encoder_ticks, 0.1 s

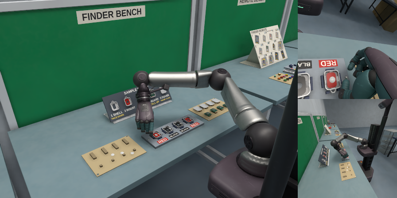R joints 26 76 91 83 -37 95 -83, 438 188 38, -8 -7 -99, -81 58 3, 12, tips 17 28 106, 18 67 108, 7 44 74, -10 40 66, -22 39 59. Torso joints 524. Base. Camera -222 682 625, 72 -53 -46, -60 -80 -1
2339,2915,3083,2987,1623,3128,1109,12,17,28,106,18,67,108,7,44,74,-10,40,66,-22,39,59,524,0,0,2048

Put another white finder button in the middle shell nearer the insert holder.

2202,2921,3091,2890,1603,3167,1051,12,17,28,106,17,67,108,7,43,73,-10,40,66,-21,39,60,524,0,0,2048
